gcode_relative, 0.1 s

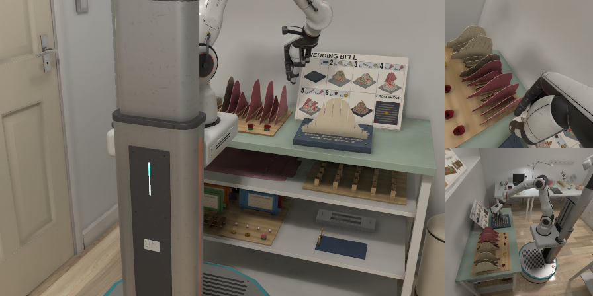R 571 -198 968, 7 5 -100, 85 53 8, 2, tips 21 49 176, 22 83 178, 9 62 105, -14 57 94, -30 56 85. Base. Camera -1278 -541 1372, 89 29 -35, 32 -95 2

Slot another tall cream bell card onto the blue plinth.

G91 G1 X9.3 Y23.2 Z1.0 A0.2 B-0.2 C4.3 S1.7
